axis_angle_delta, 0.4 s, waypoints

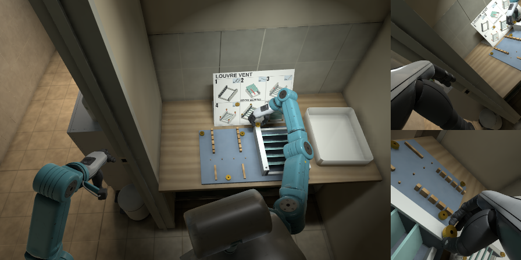R 557 -520 97, 0 1 -100, 54 84 1, 24, tips 16 27 124, 21 66 125, 4 67 125. L 435 218 509, 0 0 -100, -82 57 0, 96, tips 15 12 123, 21 -106 124, 4 -106 125. Base. Camera 1 135 1216, 51 -26 -82, -51 -86 -4

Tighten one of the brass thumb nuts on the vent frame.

right position: -0.1 -0.1 -0.1; rotation: -0.02 0.02 -1.00 32.6; gripper: 0.5; thumb: 0.0 1.2 -0.3; index: 0.0 -0.7 -0.2; middle: 0.0 -0.2 -0.1
left position: -0.1 0.0 0.0
base: 0.0 0.0 0.0
